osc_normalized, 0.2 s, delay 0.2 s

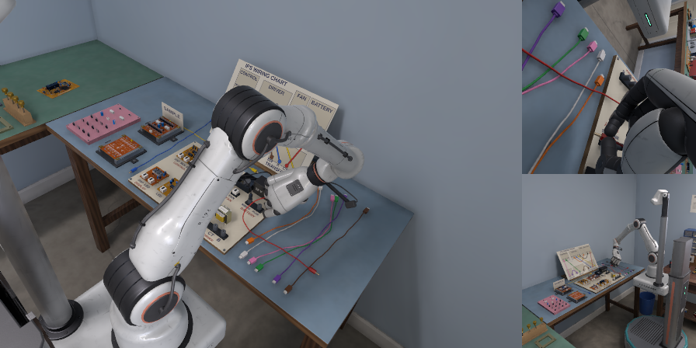R 559 37 886, 30 43 -85, -93 33 -16, 0, tips 23 54 155, 26 77 158, 9 64 88, -14 61 79, -31 60 72. Base. Camera -134 -354 1719, 62 42 -66, 63 -77 11

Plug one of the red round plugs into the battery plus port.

[-0.003, -0.076, -0.038, -0.190, 0.087, 0.073, 0.99, 0.000, 0.000, 0.000, 0.000, 0.000, 0.000, 0.000, 0.000, 0.000, 0.000, 0.000, 0.000, 0.000, 0.000, 0.000, 0.000, 0.000, 0.000]
